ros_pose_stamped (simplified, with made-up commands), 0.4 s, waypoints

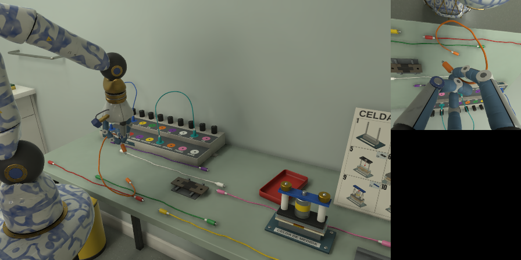R 354 -39 189, 9 17 -98, 40 90 19, 8, tips 0 22 117, 7 -2 141, -7 -2 141. Base. Camera -262 -752 626, 75 52 -41, 55 -83 -5
pose: {position: {x: 0.3543, y: -0.0391, z: 0.1886}, orientation: {x: 0.210, y: 0.973, z: 0.092, w: 0.026}}
gripper: {position: 0.0083}
thumb: {thumb_x: 0.0000, thumb_y: 0.0219, thumb_z: 0.1174}
index: {index_x: 0.0071, index_y: -0.0021, index_z: 0.1408}
middle: {middle_x: -0.0068, middle_y: -0.0021, middle_z: 0.1408}
base: {forward: 0.0000, left: 0.0000, turn_left: 0.000}

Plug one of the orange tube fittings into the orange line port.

pose: {position: {x: 0.4361, y: -0.0003, z: 0.1888}, orientation: {x: 0.250, y: 0.948, z: 0.191, w: 0.053}}
gripper: {position: 0.0102}
thumb: {thumb_x: 0.0000, thumb_y: 0.0218, thumb_z: 0.1174}
index: {index_x: -0.0078, index_y: -0.0041, index_z: 0.1319}
middle: {middle_x: 0.0074, middle_y: -0.0031, middle_z: 0.1321}
base: {forward: -0.0001, left: 0.0000, turn_left: 0.000}
